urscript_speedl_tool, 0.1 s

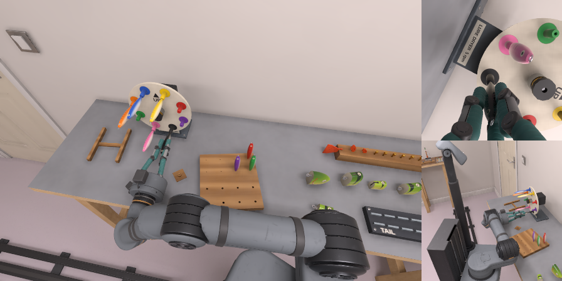R -161 585 437, 17 -2 99, -94 -32 16, 16. Base. Camera 669, 0 79 61, 100 0 0

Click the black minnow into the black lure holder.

speedl(in_tool([0.000, 0.007, -0.062, 0.00, 0.00, 0.00]), a=5)
rq_move(255)
set_base([0.000, 0.000, 0.00])
